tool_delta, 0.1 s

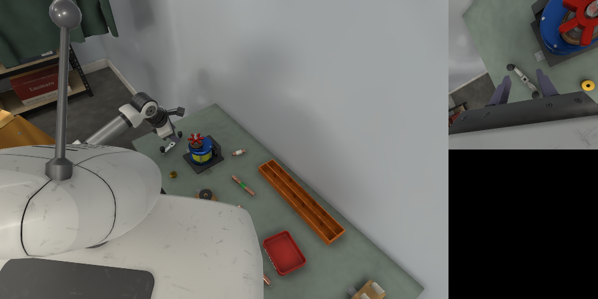R -201 738 753, 25 90 35, 37 25 -89, 53. Camera 826, -1 74 67, 100 1 0

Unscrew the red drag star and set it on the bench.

R520507477495494530515
